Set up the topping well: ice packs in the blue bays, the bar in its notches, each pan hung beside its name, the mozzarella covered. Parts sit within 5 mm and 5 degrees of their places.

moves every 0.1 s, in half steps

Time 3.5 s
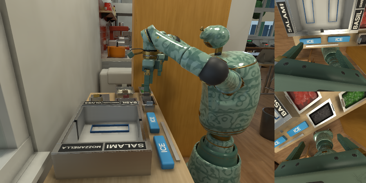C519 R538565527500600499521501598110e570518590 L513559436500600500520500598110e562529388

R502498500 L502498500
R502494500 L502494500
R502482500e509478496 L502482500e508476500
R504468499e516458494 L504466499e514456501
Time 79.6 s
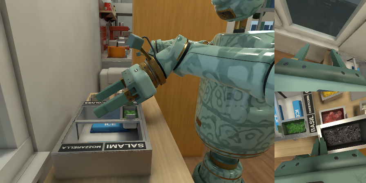C519 R509572502466594495486500599003e579521556 L476539339415550484481500598072e562513287

B506507511
B505505510
B504504508
B503504506
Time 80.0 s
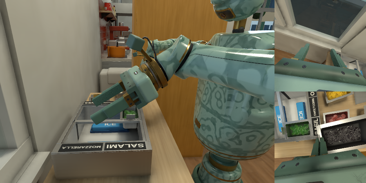C519 R504572496466594494483500598003e572521552 L476539333415550481478500598072e564513283

B502502504
hold
hold
hold
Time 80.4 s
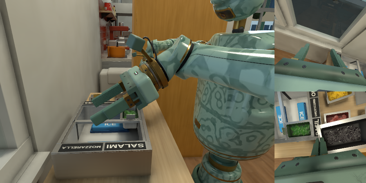C519 R503572496466594494482500598003e571521552 L477539332416550481477500597072e564513282

hold
hold
hold
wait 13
R499496498
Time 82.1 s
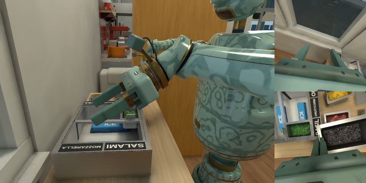C519 R503572496466594494482500598003e571521552 L477539332416550481477500597072e564513282

R482496481
R460498462502502500500
R439498444
R426496431501504502500
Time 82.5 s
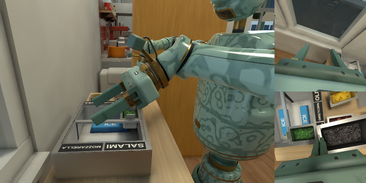C519 R497572490467594494483500599003e558517547 L477539332416550480477500597072e564513283

R423496426
R421496428501504502500
R421498428501504502500
R423500428501504502500e421484424
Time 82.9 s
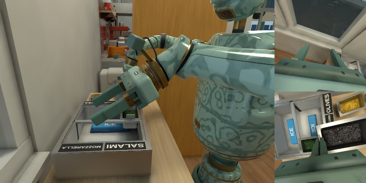C519 R479572474466594495486500599003e537514533 L477539332416550480477500597072e564513283

R423502428501504502500
R423506428501504502500
R423512428501504502500
R423512428501504502500
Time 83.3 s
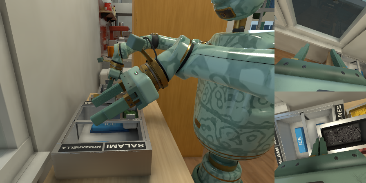C519 R459574457466594496489500599003e522514515 L477539332416550480477500597072e564513283

R427512433501504502500
R434512439503504503500
R441510447
R449508453501502504500
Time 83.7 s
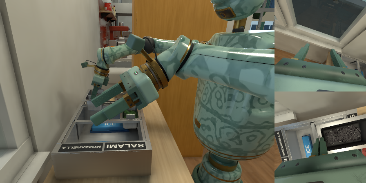C519 R444578443466594497491500600003e514519495 L477539332416550480477500597072e564513283

R461510464
R471510477501502502500
R484510488
R495510497
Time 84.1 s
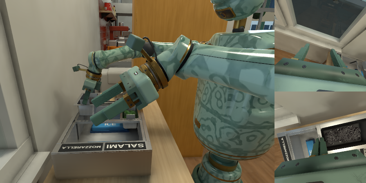C519 R437581436465594496492501600003e512523484 L477539332416550481477500597072e564513283

R500506502
hold
hold
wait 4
R502494500
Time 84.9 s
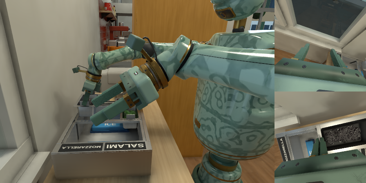C519 R437582437465594497492501600003e512523484 L477539332416550481477500597072e564513282

hold
hold
hold
R504516499503502497500
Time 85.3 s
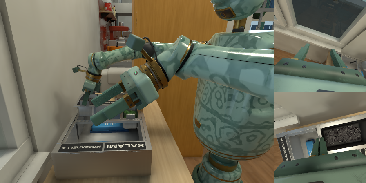C519 R437582437465594497492501600003e512523484 L477539332416550481477500597072e564513282

R505534495
R503544497502500499500
R504546501502500499500
R504546501
